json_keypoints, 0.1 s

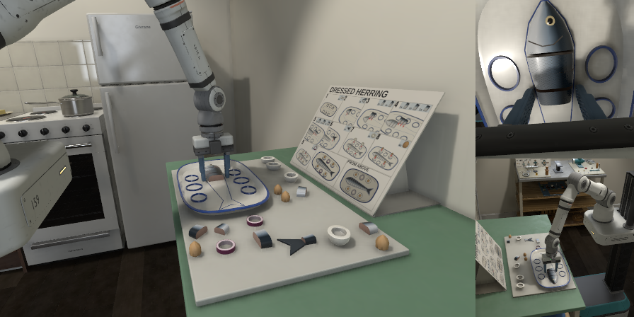R 513 291 32, 0 1 -100, 100 -3 0, 61. Camera 350 -506 327, 27 92 -29, 95 -29 -4
{"arm": {"points": [512.2, 290.8, 152.1, 472.5, 292.8, 31.9, 553.0, 290.0, 32.2]}}

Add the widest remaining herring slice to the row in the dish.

{"arm": {"points": [511.4, 290.1, 162.8, 471.8, 292.3, 42.6, 552.3, 289.5, 43.0]}}
